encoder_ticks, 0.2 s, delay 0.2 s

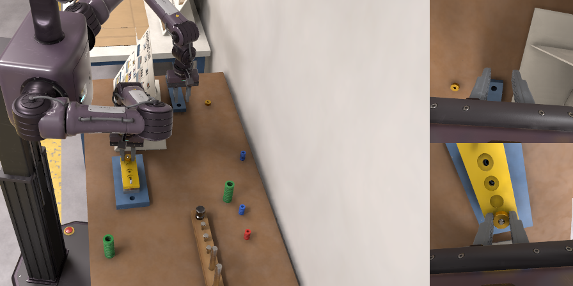R joints 88 -7 -116 111 -67 -10 109, 241 61 78, 0 0 -100, -99 -12 0, 24. L joints 112 69 -127 117 -71 -1 62, 394 319 151, 0 0 -100, -96 -28 0, 32. Torso joints 854. Base. Camera 526 -1164 1401, 1 71 -70, 99 8 8
3050,1966,733,3305,1289,1929,3289,24,3319,2832,597,3383,1240,2037,2753,32,854,0,0,2048

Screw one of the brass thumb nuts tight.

3026,1977,749,3300,1264,1914,3435,0,3320,2831,598,3383,1239,2037,2753,32,854,0,0,2048
